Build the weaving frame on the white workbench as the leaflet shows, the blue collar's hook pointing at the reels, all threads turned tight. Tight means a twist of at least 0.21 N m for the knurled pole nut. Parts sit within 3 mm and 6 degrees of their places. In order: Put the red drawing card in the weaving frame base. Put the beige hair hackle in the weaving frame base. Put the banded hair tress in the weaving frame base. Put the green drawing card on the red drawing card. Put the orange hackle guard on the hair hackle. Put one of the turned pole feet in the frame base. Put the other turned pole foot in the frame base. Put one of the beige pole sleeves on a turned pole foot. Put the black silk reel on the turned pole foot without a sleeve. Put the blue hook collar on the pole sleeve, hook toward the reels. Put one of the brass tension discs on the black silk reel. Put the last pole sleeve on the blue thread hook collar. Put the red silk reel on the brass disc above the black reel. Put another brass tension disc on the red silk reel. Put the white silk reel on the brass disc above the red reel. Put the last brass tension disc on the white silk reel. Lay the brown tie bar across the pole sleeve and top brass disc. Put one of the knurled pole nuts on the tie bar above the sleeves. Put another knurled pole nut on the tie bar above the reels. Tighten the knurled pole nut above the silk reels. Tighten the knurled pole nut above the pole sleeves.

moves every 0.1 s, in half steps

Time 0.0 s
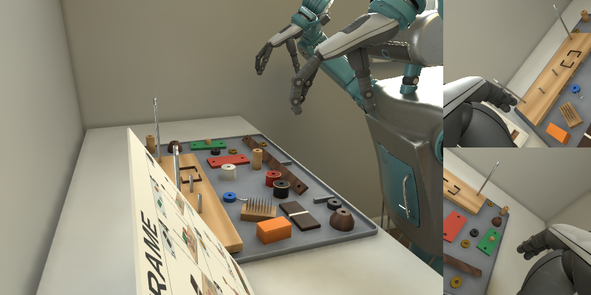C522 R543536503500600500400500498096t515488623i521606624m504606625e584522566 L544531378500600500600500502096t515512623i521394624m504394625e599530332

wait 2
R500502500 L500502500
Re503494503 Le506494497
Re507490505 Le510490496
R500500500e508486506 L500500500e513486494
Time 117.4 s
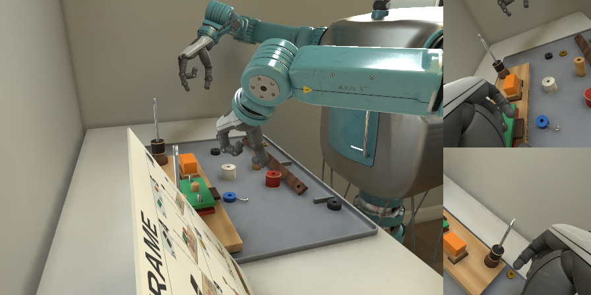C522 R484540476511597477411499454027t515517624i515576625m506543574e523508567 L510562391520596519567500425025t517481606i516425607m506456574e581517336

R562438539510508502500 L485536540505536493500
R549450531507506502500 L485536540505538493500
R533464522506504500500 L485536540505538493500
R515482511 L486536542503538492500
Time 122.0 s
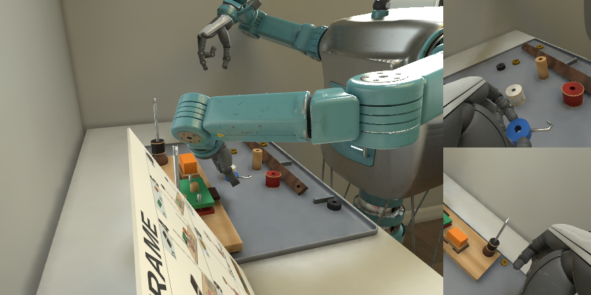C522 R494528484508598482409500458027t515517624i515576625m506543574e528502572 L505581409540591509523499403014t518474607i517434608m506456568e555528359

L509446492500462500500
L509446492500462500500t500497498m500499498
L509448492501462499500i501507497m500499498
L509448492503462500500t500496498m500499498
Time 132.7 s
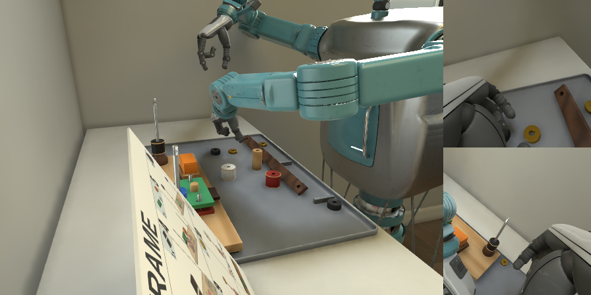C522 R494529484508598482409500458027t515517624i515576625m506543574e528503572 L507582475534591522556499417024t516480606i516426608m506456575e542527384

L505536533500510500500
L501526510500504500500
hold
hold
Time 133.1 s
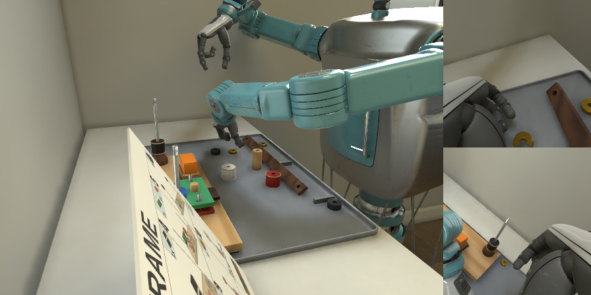C522 R494529484508598482409500458027t515517624i515576625m506543574e528502572 L508587479535591520551499414024t516480606i516426608m506456575e542531389

hold
L500518500
L500538500
L500546500
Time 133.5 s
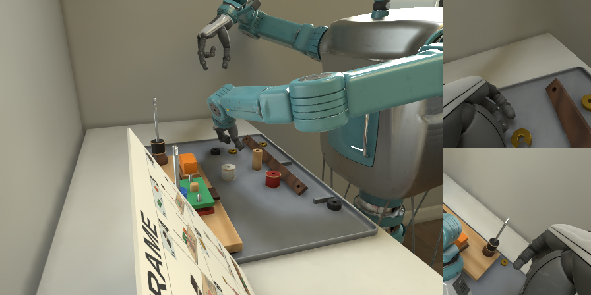C522 R494529484508598482409500458027t515517624i515576625m506543574e528502572 L508590479535591521551499414024t516480606i516426608m506456575e542534390

L500540500
L500524500
hold
hold
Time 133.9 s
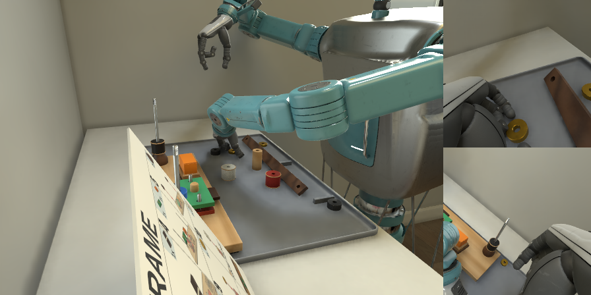C522 R495528484508598482409500458027t515517624i515576625m506543574e528502572 L508595479535591521551500414024t516480606i517427607m506456575e542537391

hold
L500506500
L500504500
hold
Lt500499501i499499501
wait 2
L500504500t500496500i500505500
hold
Lt501495500i501505500
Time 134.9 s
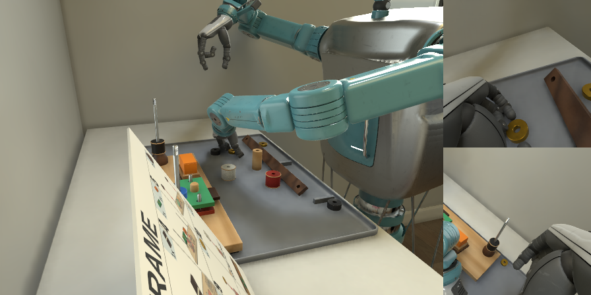C522 R494529484508598482409500458027t515517624i515576625m506543574e528502572 L508595479535591520551499414021t517479606i517430608m506456575e542537391

Lt500495500i500505500
Li500505500
hold
Lt500497500i501505500
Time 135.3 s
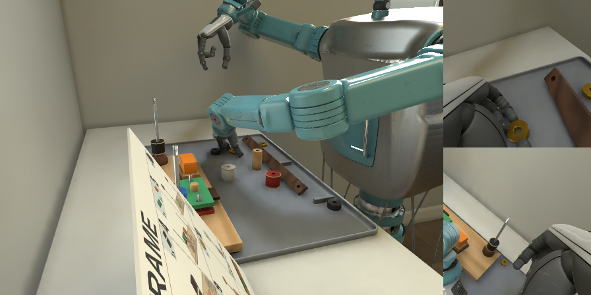C522 R494528484508598482409500458027t515517624i515576625m506543574e528502572 L508595479535591520551499414015t517476607i517435608m506456575e542537391

Lt500496500i501505500
Lt499500500i500501500
Lt499498499i500501499m500500499
Lt499496498i500503498m500500497
hold
L499492499t500496499i501505498m500500497
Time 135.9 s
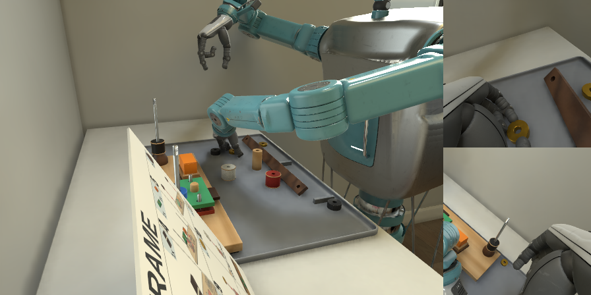C522 R494528484508598482409500458027t515517624i515576625m506543574e528502572 L508595479535591520551499414013t518474606i518436608m506456573e542537391

L496472498m500500497
L483446491500492500500t500498499m500500497e495460486
L467426478500478500500t499500499i500504499m500500497e494440473
L454416466500466500500m500500497e498430464
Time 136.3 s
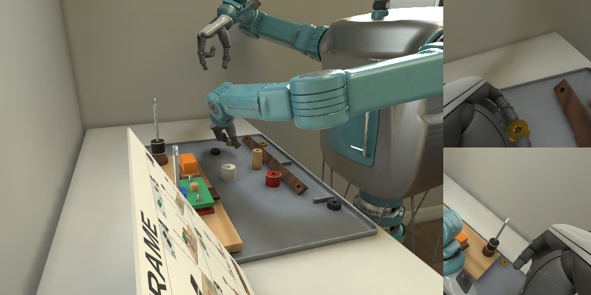C522 R494528484508598482409500458027t515517624i515576625m506543574e528502572 L504585477534591523557499418013t518473607i518435608m506456569e542530388

L444412462500462500500e502430466
L443412460500462500500m500500499e504430472
L441412462500462500500m500500501
L440412460500460500500
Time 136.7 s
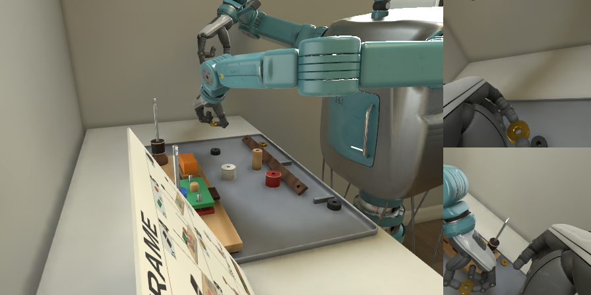C522 R494529484508598482409500458027t515517624i515576625m506543574e528503572 L492567469526591531577499436013t517474606i518436608m506456567e542515382

L440414460500460500500
L437418457500462500500
L433426458500462500500e508446506
L429434457500460500500
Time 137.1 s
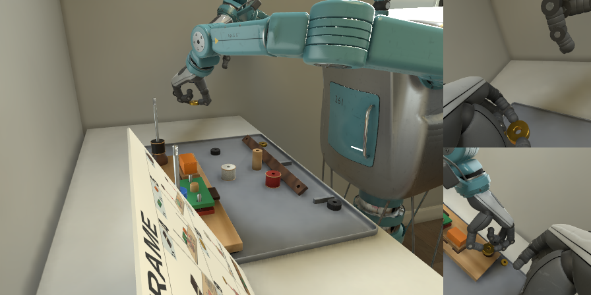C522 R494528484508598482409500458027t515517624i515576625m506543574e528503572 L479550461517591537592499460013t517474606i518436608m506456568e544504381

L423444456499460501500
L419454455499462501500
L417466456500464500500
L432486464500472500500t500498499i501504498
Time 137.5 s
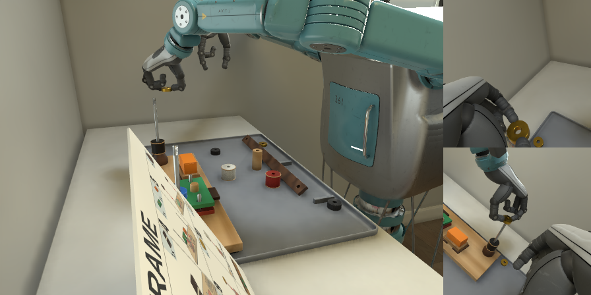C522 R494529484508598482409500458027t515517624i515576625m506543574e528502572 L462540452506591540599499487013t517474606i518436608m506456568e543500387

L461514478499484501500m500500499
L485524492499494501500t500497499i501505498m500500498
L496516498t500499499i501503498
hold
